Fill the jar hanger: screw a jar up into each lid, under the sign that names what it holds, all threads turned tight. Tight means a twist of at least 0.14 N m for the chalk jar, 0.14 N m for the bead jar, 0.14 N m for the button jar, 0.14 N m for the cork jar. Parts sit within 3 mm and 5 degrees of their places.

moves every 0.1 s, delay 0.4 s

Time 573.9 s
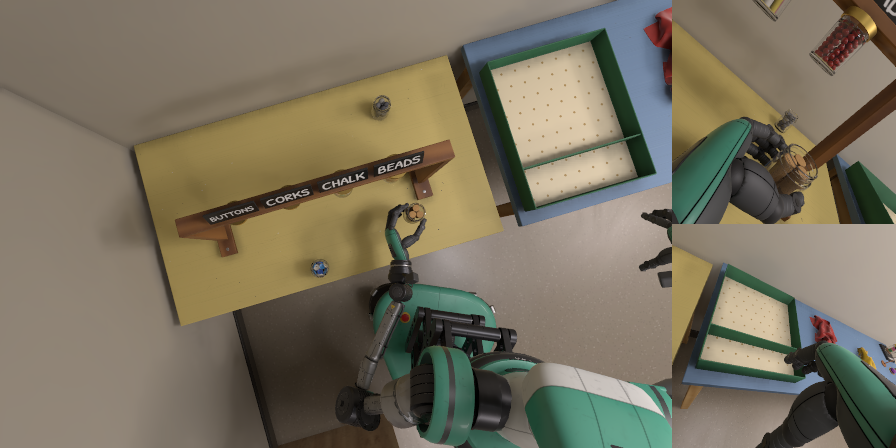C586 R672724256500600500514500599096t515488623i521606624m504606625r487607622l472604602e727721189 L551779276561518577578501438048t515483624i521420625m504420625r488421621l473423609e512773146

L446488498500491500500
L446486499500492500500
L447484500500493500500
L448482501500493500500
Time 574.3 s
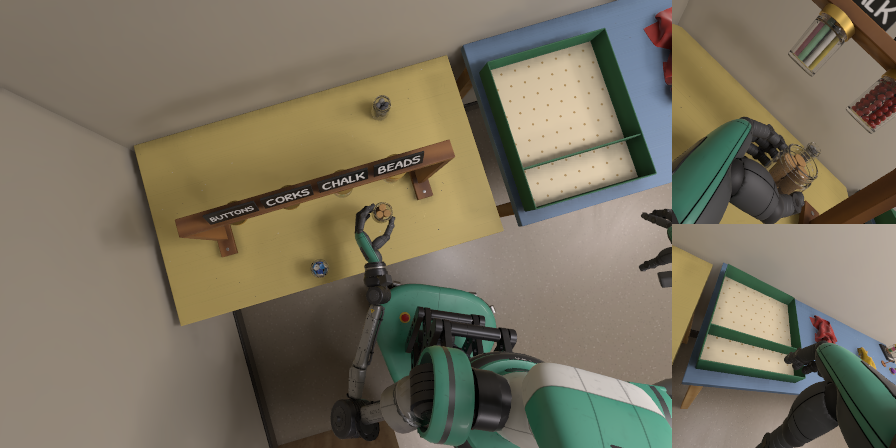C586 R672724256500600500514500599096t515488623i521606624m504606625r487607622l472604602e727721189 L527774276549518585586501450048t515483624i521420625m504420625r488421621l473423609e509768141

L448479502501493500500
L450476504501493500500
L453473506500494499500e484487509
L458473508500494499500e483486511
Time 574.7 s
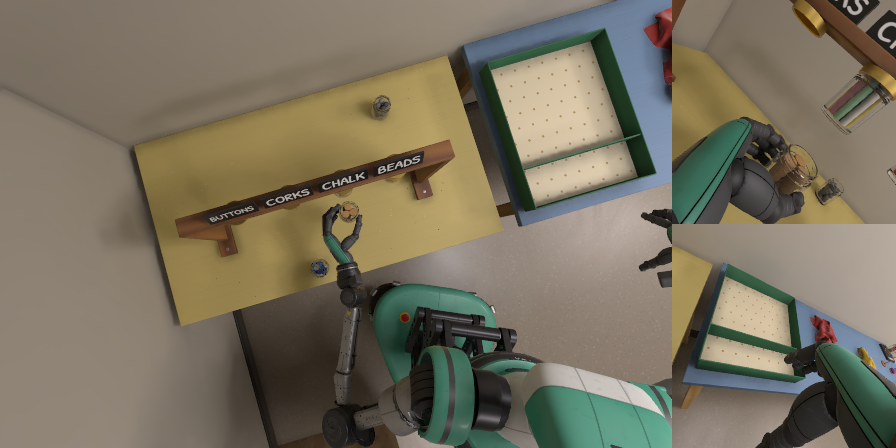C586 R672724256500600500514500599096t515488623i521606624m504606625r487607622l472604602e727721189 L504768276540518590591501459048t515483624i521420625m504420625r488421621l473423609e504762139

L464475508501494500500e484485511
L473480506501495500500t500475494r500504500e488488509
L482485504e494496508
L489491503500498500500e499504506
